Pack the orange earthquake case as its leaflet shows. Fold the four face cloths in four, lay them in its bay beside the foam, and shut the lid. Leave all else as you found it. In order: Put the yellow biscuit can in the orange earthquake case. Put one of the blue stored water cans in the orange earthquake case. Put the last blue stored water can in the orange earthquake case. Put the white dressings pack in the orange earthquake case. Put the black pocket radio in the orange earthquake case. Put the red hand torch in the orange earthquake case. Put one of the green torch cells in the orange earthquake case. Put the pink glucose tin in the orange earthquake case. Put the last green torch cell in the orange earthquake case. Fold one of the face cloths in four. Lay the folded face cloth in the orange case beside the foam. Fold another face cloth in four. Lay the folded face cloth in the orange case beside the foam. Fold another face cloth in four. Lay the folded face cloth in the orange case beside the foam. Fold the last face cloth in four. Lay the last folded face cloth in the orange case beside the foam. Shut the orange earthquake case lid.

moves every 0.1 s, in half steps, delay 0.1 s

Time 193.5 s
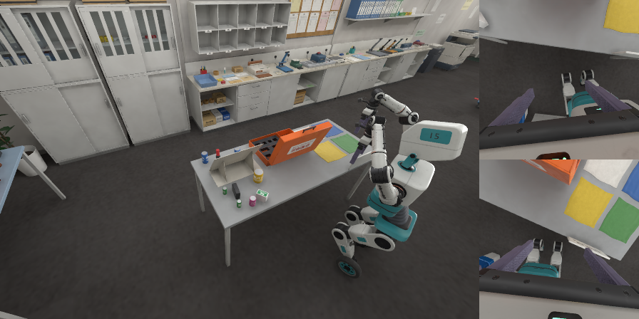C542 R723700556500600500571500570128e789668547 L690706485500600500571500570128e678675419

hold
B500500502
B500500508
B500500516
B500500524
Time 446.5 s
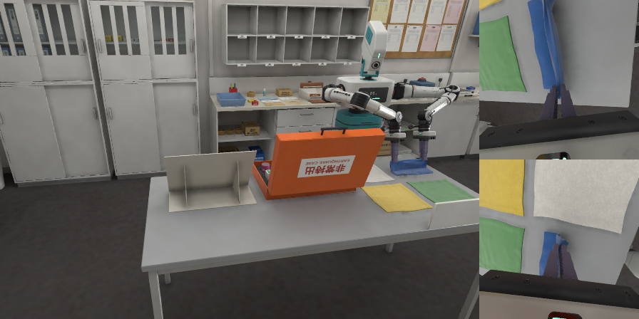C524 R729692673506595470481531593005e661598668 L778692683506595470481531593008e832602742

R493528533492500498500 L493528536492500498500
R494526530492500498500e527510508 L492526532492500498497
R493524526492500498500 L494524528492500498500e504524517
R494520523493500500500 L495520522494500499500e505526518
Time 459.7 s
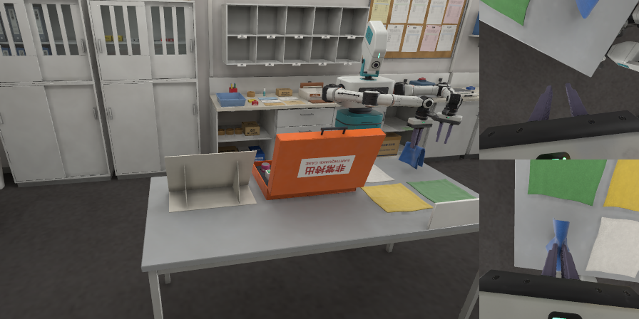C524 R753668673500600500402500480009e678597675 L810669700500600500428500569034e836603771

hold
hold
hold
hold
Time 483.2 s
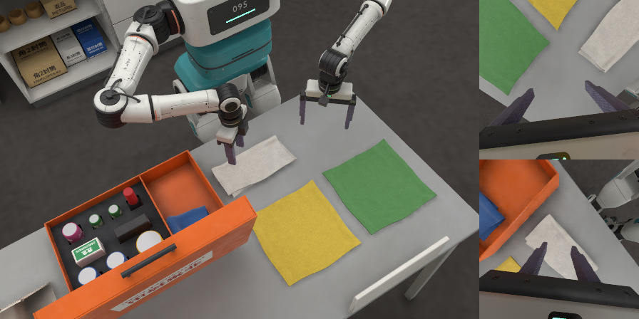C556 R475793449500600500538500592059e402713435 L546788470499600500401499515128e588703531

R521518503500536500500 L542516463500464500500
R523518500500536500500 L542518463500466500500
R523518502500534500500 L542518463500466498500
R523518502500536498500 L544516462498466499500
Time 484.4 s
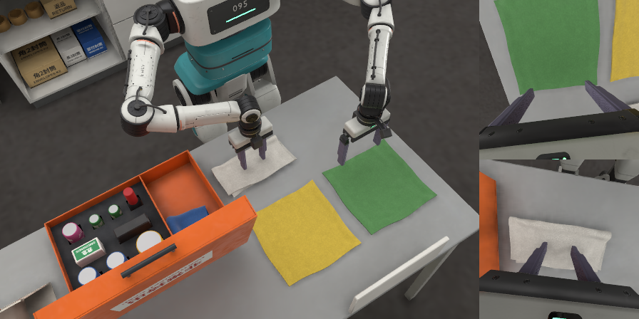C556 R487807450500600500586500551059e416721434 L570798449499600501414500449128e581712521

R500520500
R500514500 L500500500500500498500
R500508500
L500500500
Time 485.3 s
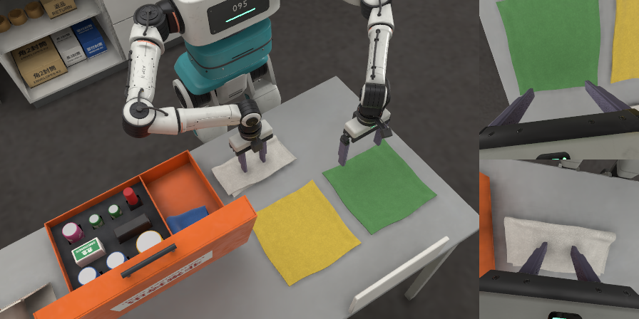C556 R487811450500600500586500551059e416724434 L571798449500600500414500449128e581712521

R498506500500500500493
hold
R498506500500500500493
hold
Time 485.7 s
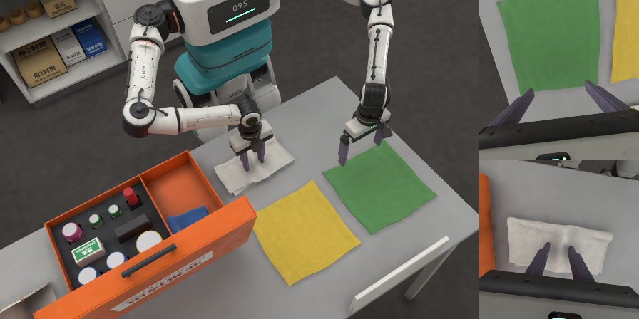C556 R487811450500600500586500551039e416724434 L571798449500600500414500449128e581712521

R498506500500500500493
hold
R498506500500500502493
hold
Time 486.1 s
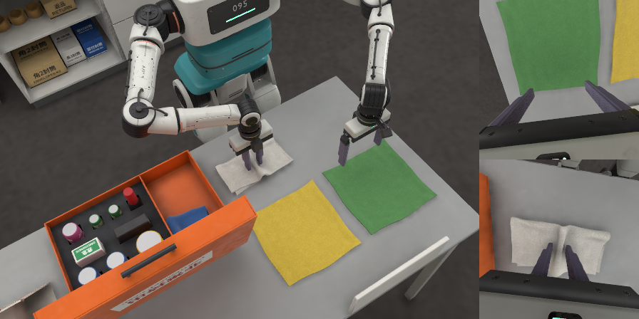C556 R487811450501600500586500551026e416724434 L571798449500600500414500449128e581712521

R498506500500498500493
hold
R498506500500500500493
hold
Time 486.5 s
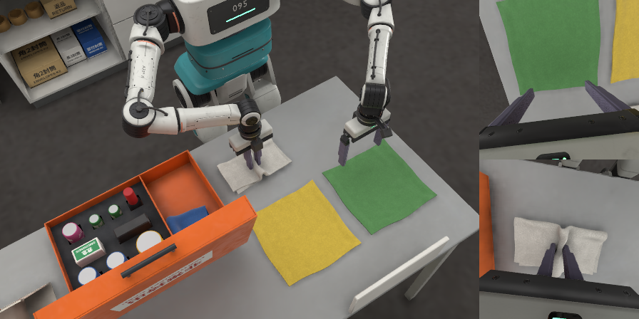C556 R487811450501600499586500551014e416724434 L571798449500600500414500449128e581712521

R498508500500500502495
hold
R498506500502500501496
hold
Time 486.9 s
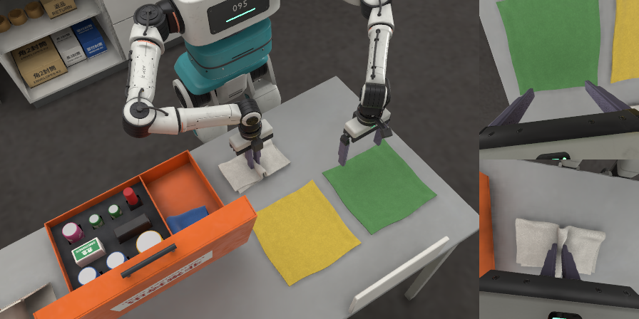C556 R487811450500600500586500551011e416724434 L571798449500600500414500449128e581712521

R496508499500500500496
hold
hold
R496494499
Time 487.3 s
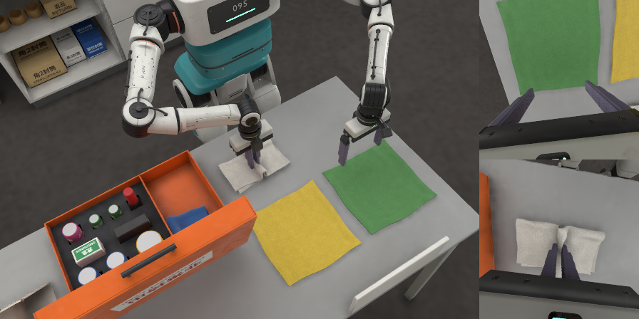C556 R487811450501600500586499551011e416724434 L571798449500600500414500449128e581712521

R496476501
R500456500500500500497
R500442500500500500497
R498438500500500502497
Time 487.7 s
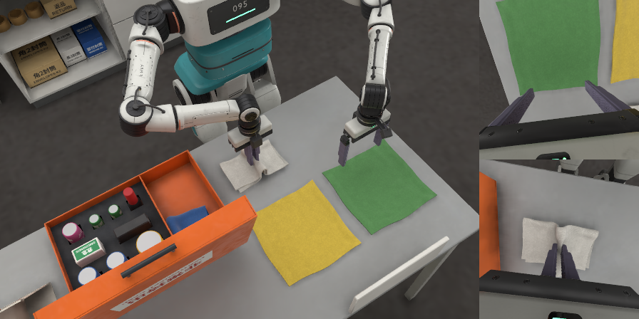C556 R487804450501600500586500551010e415721434 L571798449500600500414500449128e581712521

R500438500500500502497
R498440500500500500497e498466499
R495440503500500500497e491462498
R493438504500500502497
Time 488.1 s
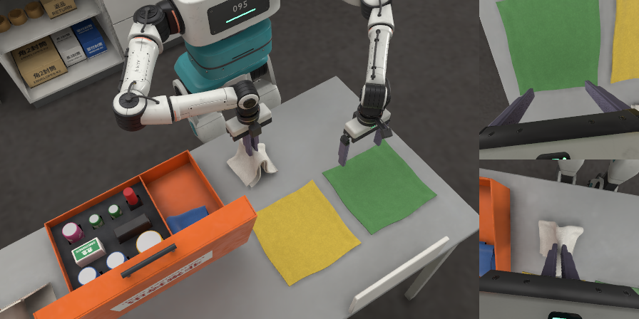C556 R486790451501600500586500551010e414714434 L571798449500600500414500449128e581712521

R493440504500500502497
R486450503500500500497
R476462502501500498497
R461480501503500497497
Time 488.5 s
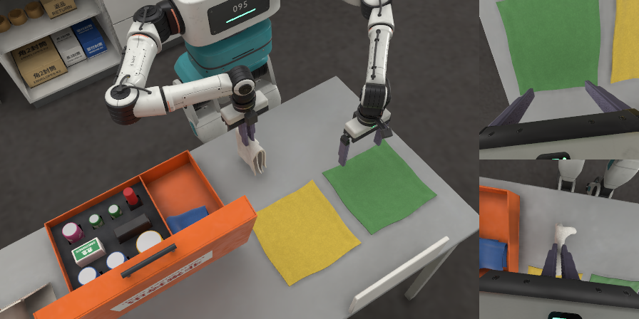C556 R484778451501600500586499551010e411708434 L571798449500600500414500449128e581712521

R447498501503500497497
R442506500503500495497
R440506501503500495497
R441506496503500495497
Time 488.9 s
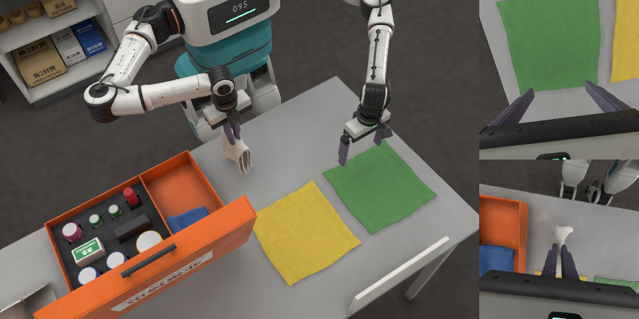C556 R472777452505600502586495551010e397708437 L571798449500600500414500449128e581712521

R444508489505500497497
R446510481505500497497
R448510474505500495497
R449508469503500495497
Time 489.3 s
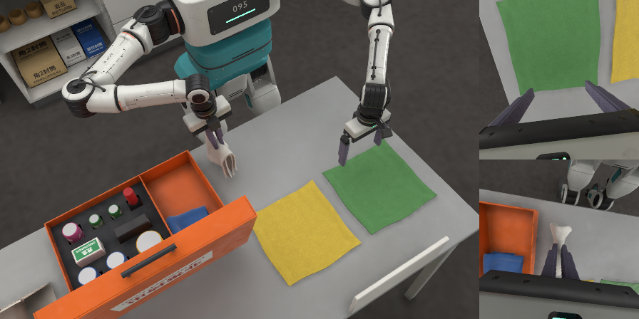C556 R460779449508600505586490551010e381711443 L571798449500600500414500449128e581712521

R451508469503500495497
R451508469505500495497
R449510469505500495497
R449512469503500495497
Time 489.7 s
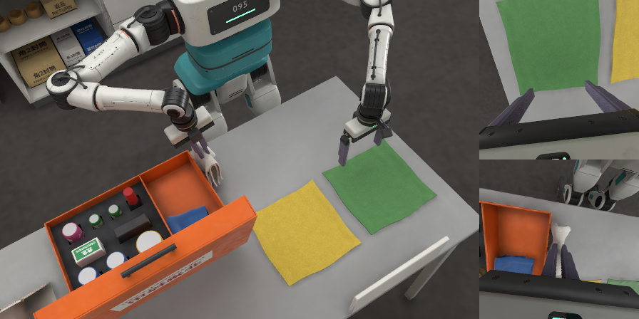C556 R449781442513599508585485550010e368712452 L571798449500600500414500449128e581712521

R451516471501500496497
R453520470503500495497
R453524470503500495497
R453524470501500496497
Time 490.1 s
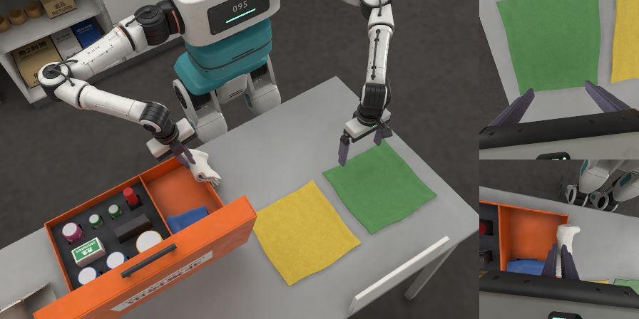C556 R438785436517598510584480550010e360713461 L571798449500600500414500449128e581712521

R454526472501500498497
R456530474501500498497
R459536475501500498497
R463540476500500500497
